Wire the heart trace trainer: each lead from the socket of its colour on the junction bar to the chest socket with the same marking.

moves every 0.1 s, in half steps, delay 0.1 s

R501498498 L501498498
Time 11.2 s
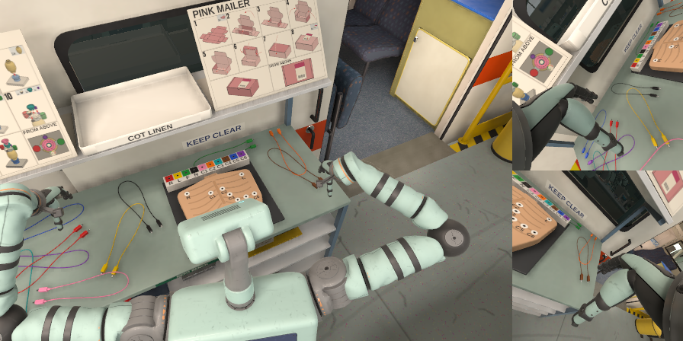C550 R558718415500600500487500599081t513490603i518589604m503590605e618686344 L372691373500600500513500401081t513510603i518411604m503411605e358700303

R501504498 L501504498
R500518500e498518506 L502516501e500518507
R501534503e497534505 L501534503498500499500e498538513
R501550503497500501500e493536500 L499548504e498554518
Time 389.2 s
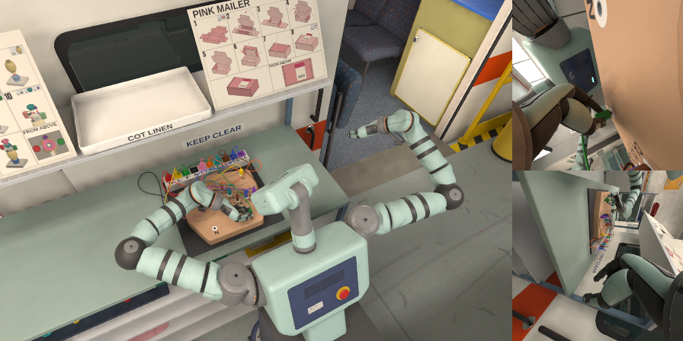C550 R599732485473567569406498465016t512519605i512559605m505536562e660730406 L494759414574551544449500586000t508468602i513450605m506462552e411723357

hold
L499502504
L500498507
hold
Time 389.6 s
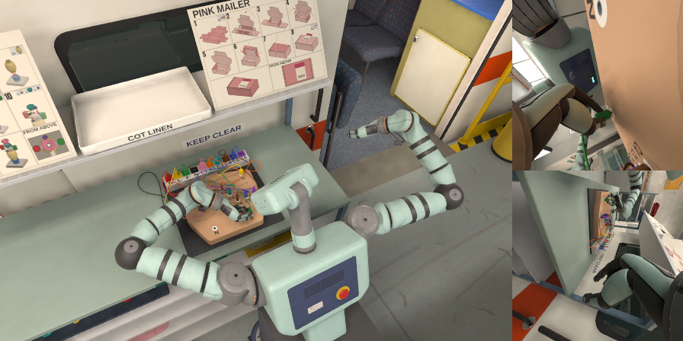C550 R598731485473567569406498465016t512519605i512559605m505536562e660731406 L494759414574552543449501586000t508468602i513450605m506462552e411723357

hold
hold
L500500500t506474487i506529484
L501498498t502490497i502511497
Lt500501500i500499500
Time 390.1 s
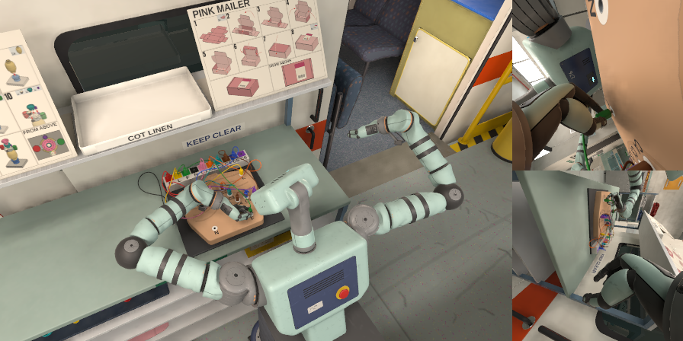C550 R598731485473567569406498465016t512519605i512559605m505536562e660731406 L494758414574552544449500586000t509469603i513450605m506462552e411723357

L500496500i500499500
L502480497t500501499i500498499
L504464493t500502500i500499500
L504470493t500503500i500497500
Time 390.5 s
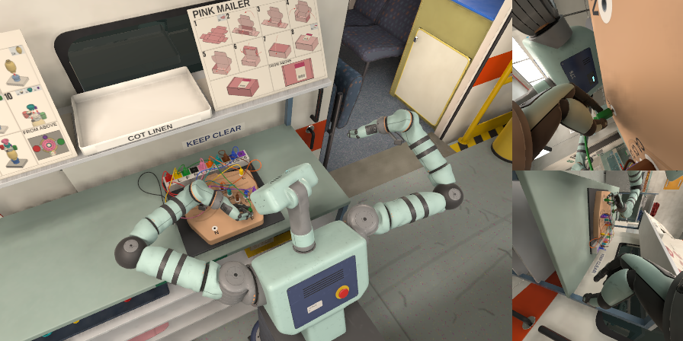C550 R598732485473567569406498465016t512519605i512559605m505536562e660731406 L494756414573552544449500586004t509471603i513447605m506462552e412721356

Lt501504500i500498500m500501501
L499498497t502504501m500501505
Lt503504501m500502506
L499498497m499501507
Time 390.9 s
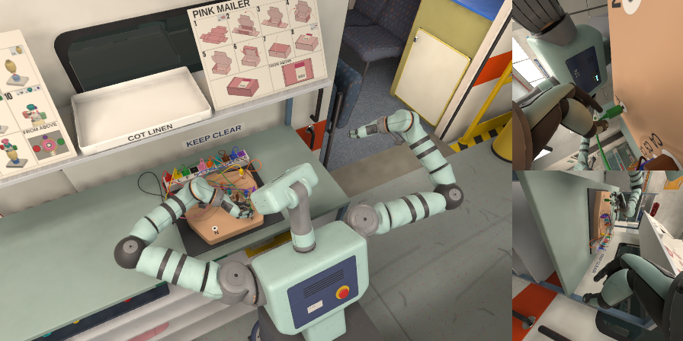C550 R598731485473567569406498465016t512519605i512559605m505536562e660731406 L495753414573552544449500586008t510475603i513445605m506463555e412721356

Lt502502501
Lt501497501i500504500m500500504
hold
Lt500496500
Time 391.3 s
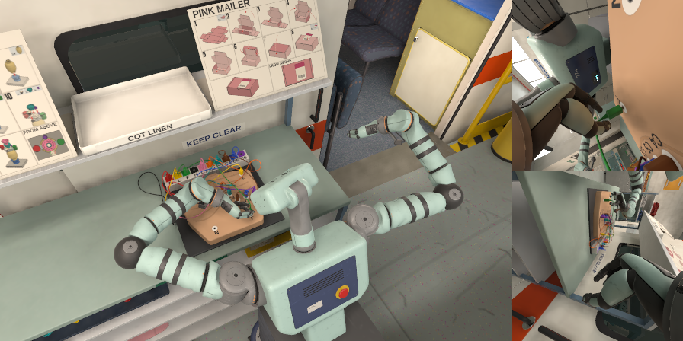C550 R598731485473567569406498465016t512519605i512559605m505536562e660731406 L495753414573552544449500586010t512477604i513445605m505464561e412721356

Lt500495500i500504500
Li500504500
Lt500496500i500504500
Lt500496500i500504500
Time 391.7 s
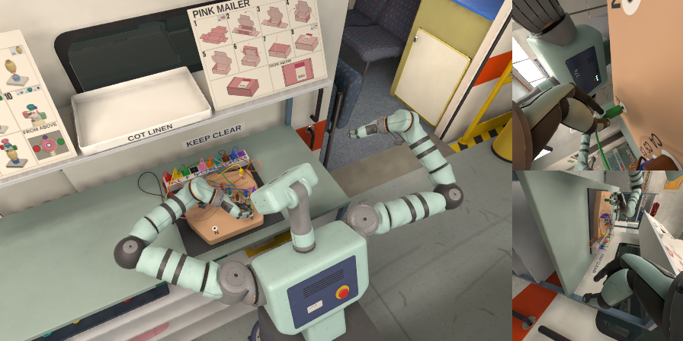C550 R598731485473567569406498465016t512519605i512559605m505536562e660731406 L495753414573552544449500586002t513471604i513450605m506464562e412721356

Lt500495500i501504500
Lt500499500i501505500
Lt501496499i501504499
Lt502488495i502512495m500500498
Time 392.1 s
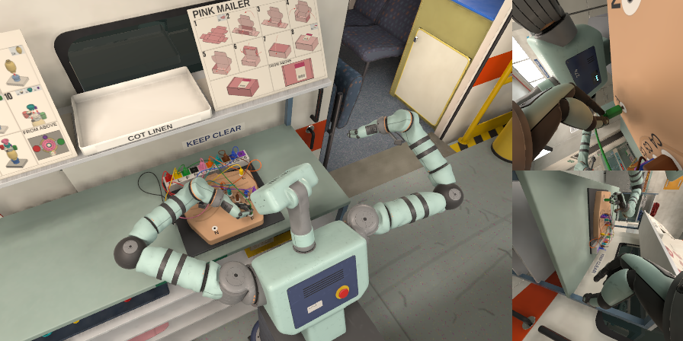C550 R598731485473567569406498465016t512519605i512559605m505536562e660731406 L495753414573552544449500586000t512469605i514453606m506464562e412721356

Lt503478491i504521490m500500497
Lt503475489i504523488
Li504522489m500500497
Lm500500497
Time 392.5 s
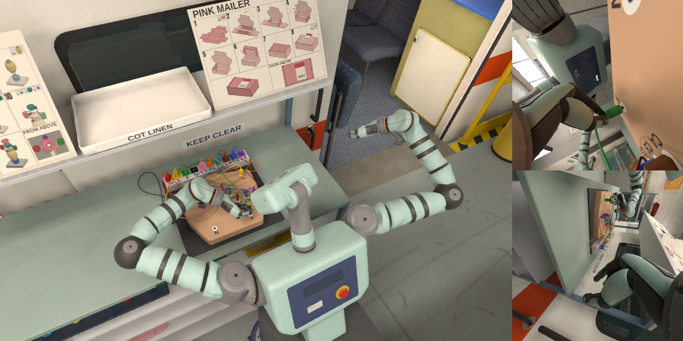C550 R598732485473567569406498465016t512519605i512559605m505536562e660731406 L495753414573552544449500586000t513467604i514455605m506464560e412721356

hold
Lm500500497
hold
L499498502
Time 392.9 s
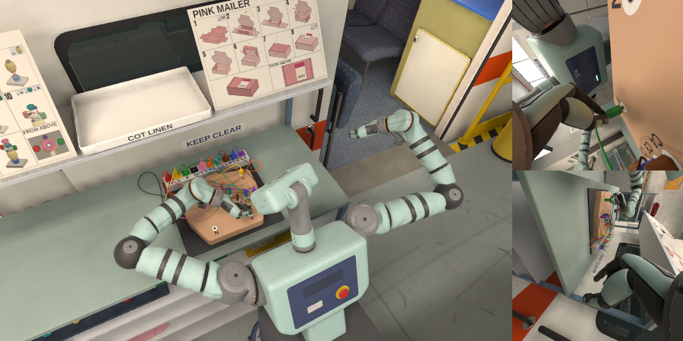C550 R598732485473567569406498465016t512519605i512559605m505536562e660731406 L495753414573552544449500586000t513467604i514455605m506464556e412721356

L499500502t503478490m500500498
L499504502
L497506501
L497508501i504522489m500499499
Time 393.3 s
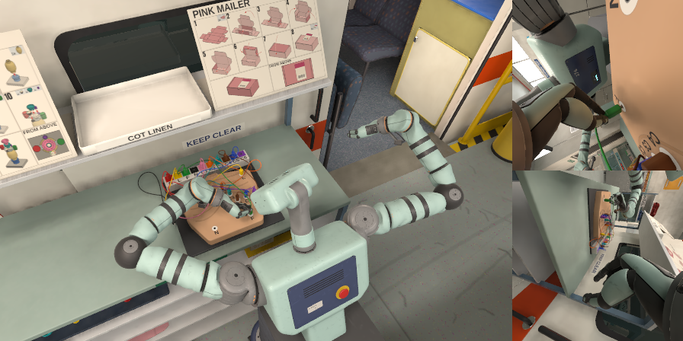C550 R599731485473567569406498465016t512519605i512559605m505536562e660731406 L495754414574552544449500586000t512467604i514455605m506464554e412721356

L499512502t502482493i503518492
L498512503t503487496i502513495
L498514503t502494498i501507497m500500502
L499518504
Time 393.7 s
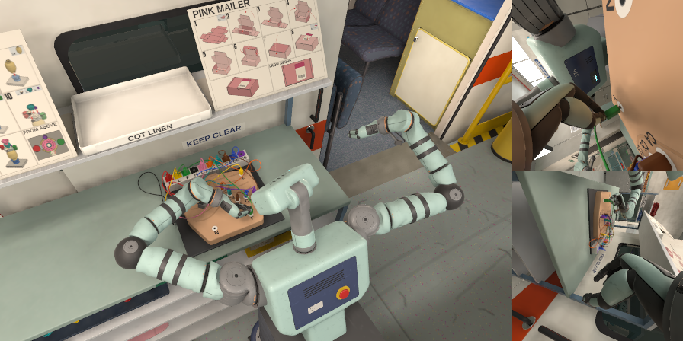C550 R599731485473567569406498465016t512519605i512559605m505536562e660730406 L494754414574551544449500586000t512461603i513454606m506463553e412722356

L498518506i502509497m500501504
hold
hold
L501512503m500500501
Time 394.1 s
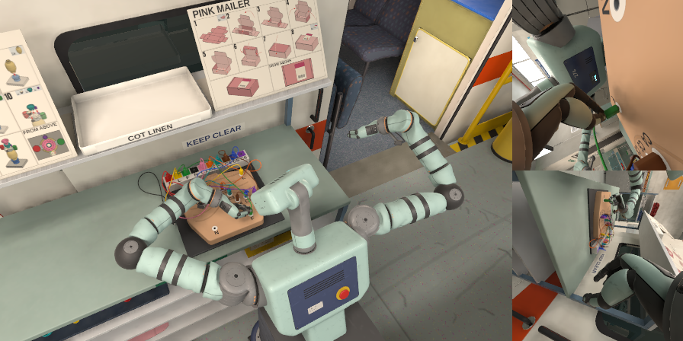C550 R598731485473567569406498465016t512519605i512559605m505536562e660730406 L494755415574551544449501586000t512461602i513452606m506464557e412722357

L502512501
L503512502
L507512504
L506510506
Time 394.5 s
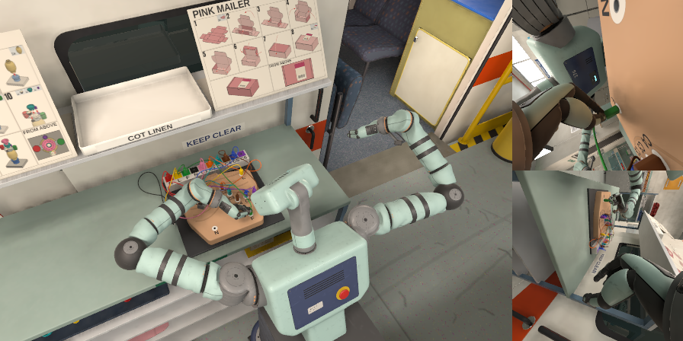C550 R598731485473567569406498465016t512519605i512559605m505536562e660730406 L494755414574551544449501586000t512461602i513452606m506464558e411722356

L504510508
L503512507
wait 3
L503504507t501501500i501508497m500500501
L503498507t501508502i500501499m499500503
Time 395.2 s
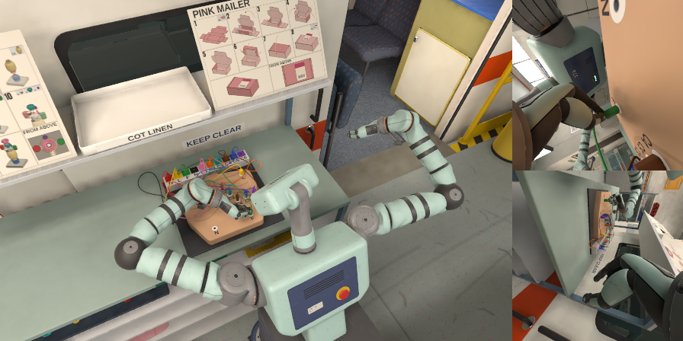C550 R598731485473567569406498465016t512519605i512559605m505536562e660730406 L494755414574551544449500586000t512461602i513452606m506464558e412722357

L504496505t501517502i500492499m499500504
L502494501t500519502i499489499m500500502
L488488492i500489499m500500502
L471476478
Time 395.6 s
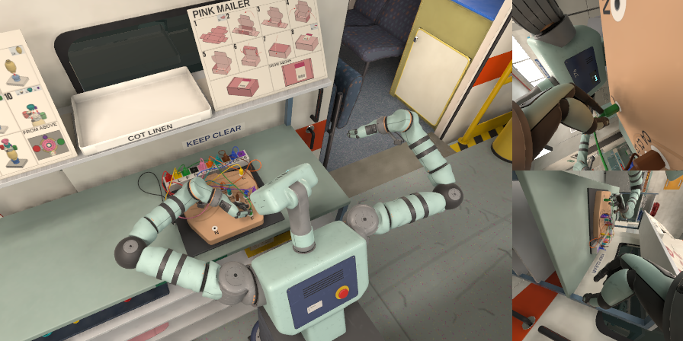C550 R598732485473567569406498465016t512519605i512559605m505536562e660731406 L493755415574552544449500586006t513473604i513447605m505464561e412722357

L449450465i500497500
L431426459500498500500t500501500i500500501
L423418457500492500500
L419422460500484500500
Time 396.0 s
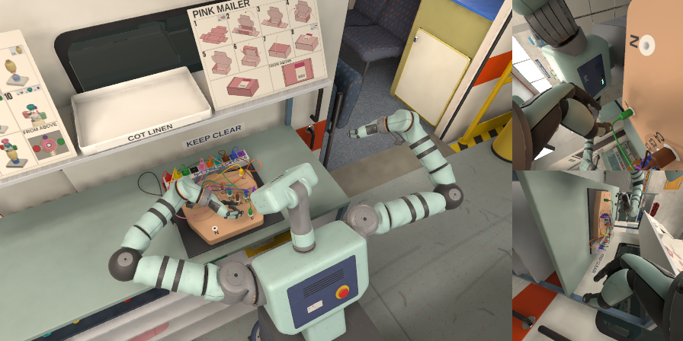C550 R598731485473567569406498465016t512519605i512559605m505536562e660731406 L483745409573552545448500585017t513481604i513439605m505464562e411720344

L409440460500478500500i500501500
L396462461498474499500
L388480463498474499500
L388492463500476500500
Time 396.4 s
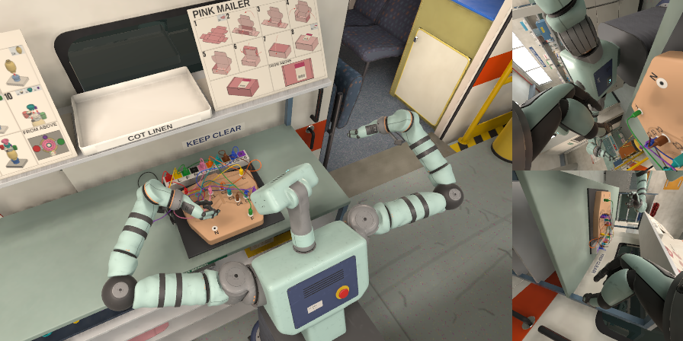C550 R598731485473567569406498465016t512519605i512559605m505536562e660731406 L460731400564552557433500574016t513481604i513440606m505464562e413720321

L388492463500476500500
L389488464500474500500
L401482467500472500500e509510472
L420480472499474502500
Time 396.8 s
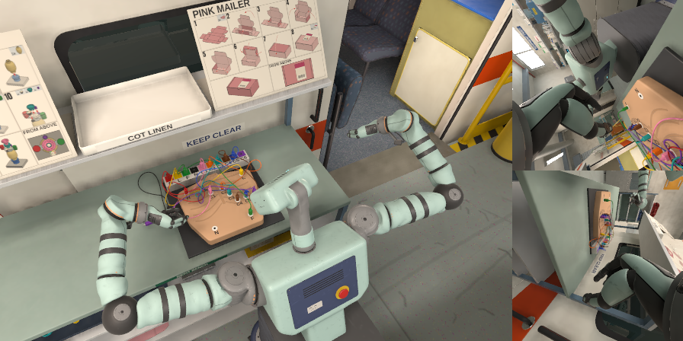C550 R598731485473567569406498465016t512519605i512559605m505536562e660731406 L438730393554551567422500562016t513481604i513440606m505464562e416721312

L447484481499480502500
L471488490500486500500
L489492495500494500500
L497496498
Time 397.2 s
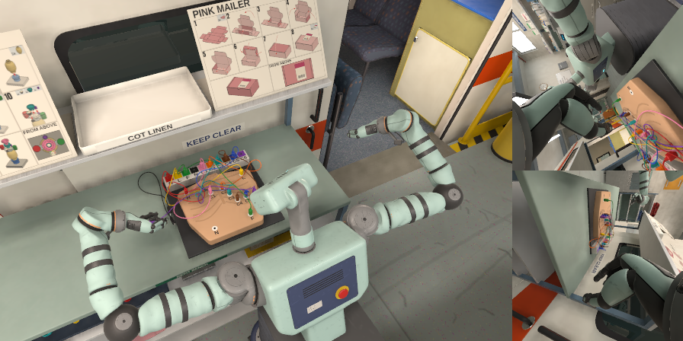C550 R598731485473567569406498465016t512519605i512559605m505536562e660731406 L425727389543551575413500549016t513481604i513440606m505464562e418722308

hold
hold
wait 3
L503498499
L504500501
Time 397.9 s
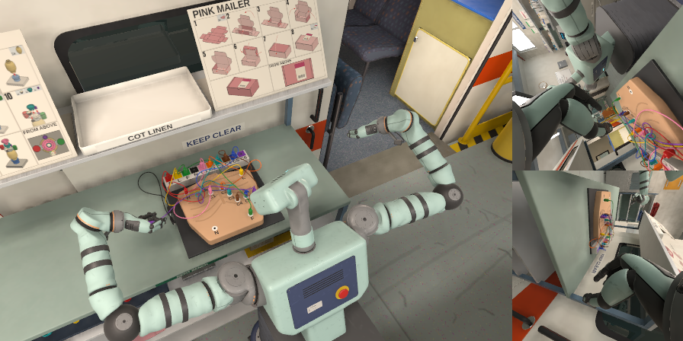C550 R598731485473567569406498465016t512519605i512559605m505536562e660731406 L424727389542551575413500549016t513481604i513440606m505464562e418722308

hold
hold
hold
B500504500
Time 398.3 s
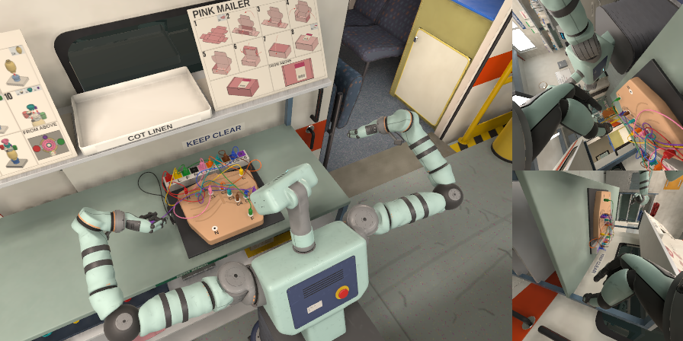C550 R598731485473567569406498465016t512519605i512559605m505536562e660731406 L425727390542551575413500549016t513481604i513440606m505464562e418722308

B500515500
B500530500
L488502492 B500544500
B500552500
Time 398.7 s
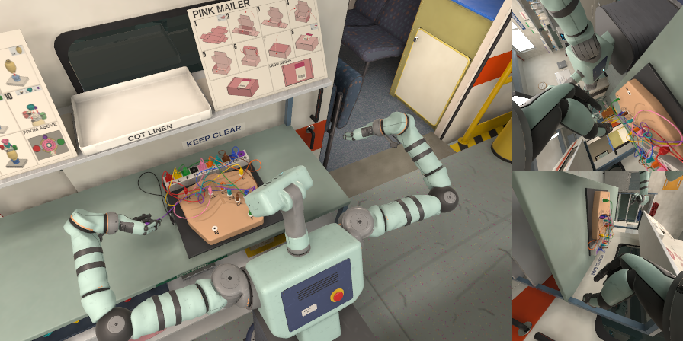C550 R591732482473567569406498465016t512519605i512559605m505536562e654731403 L418726386542552575413500549016t513481604i513440606m505464562e412722305

R493494496501500498500 B501554500
B501550500
B500541500
B500527500
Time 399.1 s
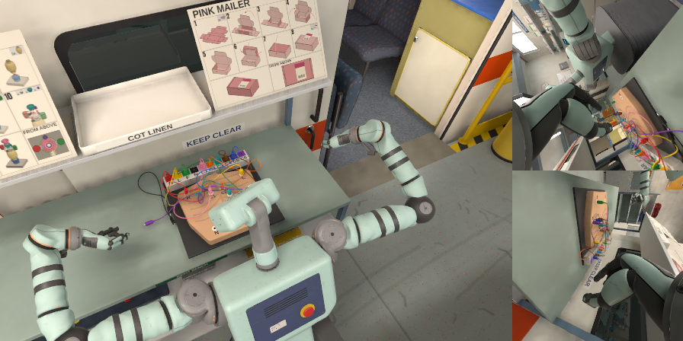C550 R569731471473567569406499465016t512519605i512559605m505536562e634731394 L395727376542551575413500549016t513481604i513440606m505464562e391722296

B500511500
hold
hold
hold
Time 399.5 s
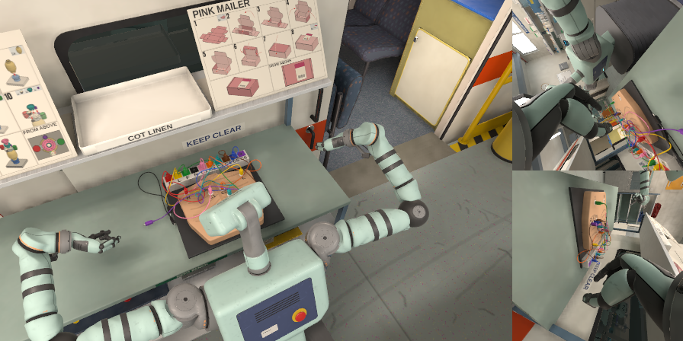C550 R566732470473567569406498465016t512519605i512559605m505536562e627731391 L392727374542551575413500549016t513481604i513440606m505464562e385722293

hold
R496494495
hold
hold
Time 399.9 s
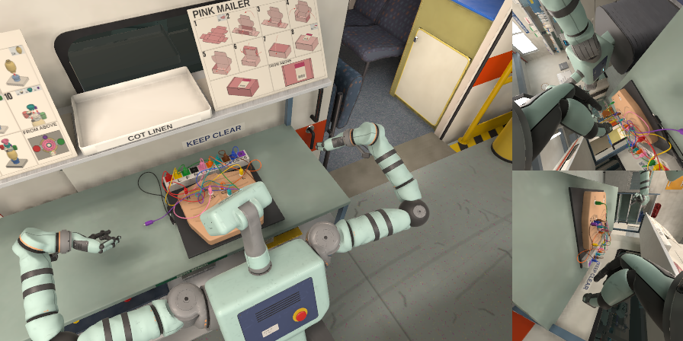C550 R565731469473567569406499465016t512519605i512559605m505536562e628731391 L392727374542551575413500549016t513481604i513440606m505464562e385722293

R481488504498498506500
R452478506498496513500
R423466511495492521500
R402458513492490526500
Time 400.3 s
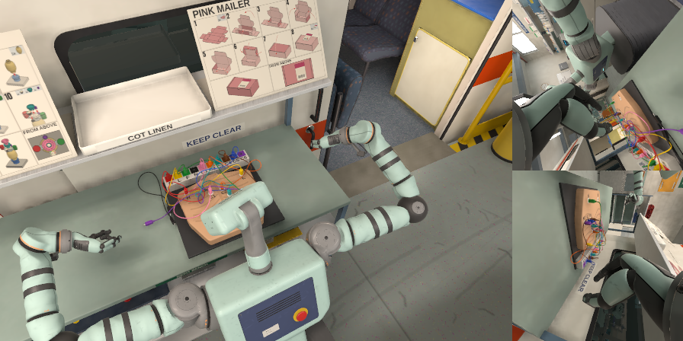C550 R558728471467566567407492463016t512519605i512559605m505536562e627730394 L392727374542551575413500549016t513481604i513440606m505464562e385722293

R393456512489492531500
R389456507486492532500
R391456501483492532500
R390458498480494533500
